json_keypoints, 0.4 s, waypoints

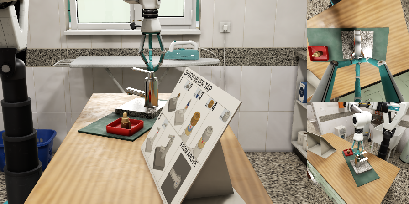R 576 -5 191, 0 1 -100, 80 60 1, 4, tips 0 -3 200, 7 4 200, -12 6 200. Camera 656 -1568 484, -5 96 -27, 100 5 0
{"arm": {"points": [575.0, -6.2, 310.9, 566.1, -12.6, 190.8, 585.0, 1.6, 191.0], "thumb": [0.0, -3.4, 199.7], "index": [6.7, 3.9, 199.7], "middle": [-12.0, 5.9, 199.7]}}

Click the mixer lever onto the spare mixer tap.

{"arm": {"points": [574.8, -6.0, 306.5, 536.9, -33.7, 186.6, 611.4, 22.4, 186.4], "thumb": [0.0, 37.4, 175.8], "index": [-42.7, -24.0, 164.7], "middle": [37.9, -22.1, 167.6]}}
